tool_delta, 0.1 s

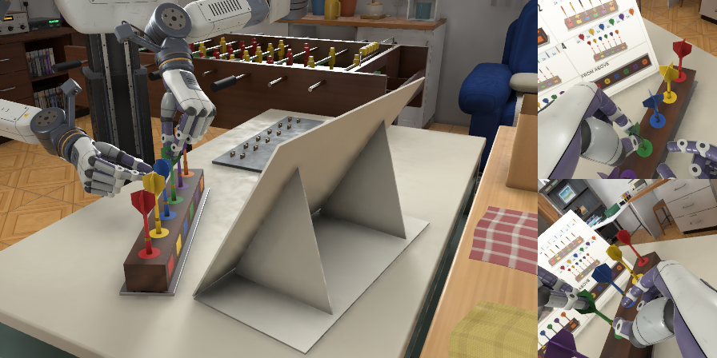R -225 342 828, 96 28 -4, -4 0 -100, 7, tips 15 31 124, 15 63 126, 7 43 74, -10 40 66, -22 39 59. L -165 302 826, -27 94 -19, -75 -8 66, 0, tips 17 -36 124, 17 -50 125, 6 -45 63, -10 -43 56, -22 -42 51. Base. Camera 448, 0 40 92, 100 0 0

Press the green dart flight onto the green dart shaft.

R501500500500500500501t500500500i500500500m500500500r500500500l500500500 L500500501t501487495i502510496m500500500r500500500l500500500 B500500500
